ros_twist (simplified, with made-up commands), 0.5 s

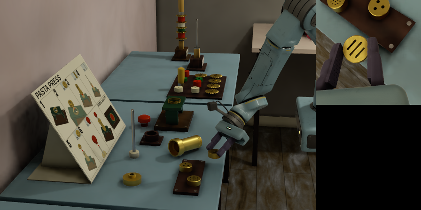R 455 367 68, 57 57 -59, 71 -70 1, 36. Camera 341 1790 727, 18 -92 -34, -98 -18 -2

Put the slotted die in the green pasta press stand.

twist: {linear: {x: 0.005, y: -0.015, z: 0.014}, angular: {x: 0.00, y: 0.00, z: -0.05}}
gripper: {position: 0.000}
